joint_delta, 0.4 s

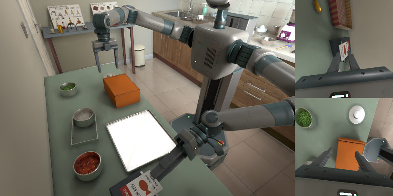R joints 113 32 -105 78 -71 92 -42, 691 -232 1028, 0 0 -100, -100 7 0, 95. L joints 101 62 -115 102 -157 38 -6, 810 429 952, 91 1 -42, 42 1 91, 31. Torso joints 608. Base. Camera 990 654 1477, -44 -67 -60, -84 55 0

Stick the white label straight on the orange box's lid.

R500500500499500500500500 L493492502485500493501469 B500500500
